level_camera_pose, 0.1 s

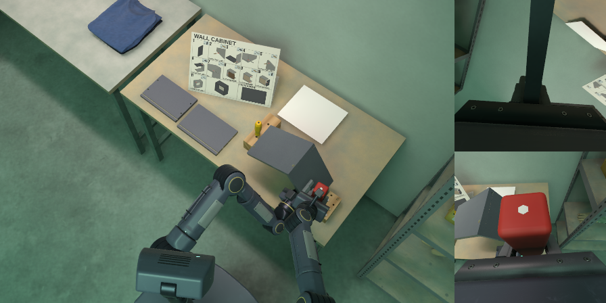R 261 1546 597, 43 63 64, 83 0 -56, 42. L 254 1727 728, 65 -11 75, -64 45 62, 16. Base. Camera 1924, -4 89 45, 100 4 0
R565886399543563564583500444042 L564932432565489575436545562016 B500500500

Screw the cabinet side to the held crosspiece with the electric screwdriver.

R565884401543563564583500445032 L565935431565492576430531564000
